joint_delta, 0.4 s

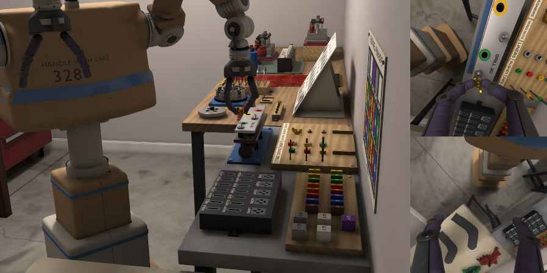R joints 157 19 -112 115 -62 56 99, 278 -153 1175, 0 0 -100, 0 100 0, 126, tips 0 -74 146, 0 74 147. L joints 140 -15 128 138 42 18 37, 256 386 996, 0 0 -100, 47 88 0, 10, tips 0 13 146, 0 -13 146. Torso joints 513. Base. Camera 1426 -536 1403, -79 53 -31, 57 82 -3

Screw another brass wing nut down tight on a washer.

Rt500500500i500500500 L452521514496500446498490t500486494i500519491 B500500500
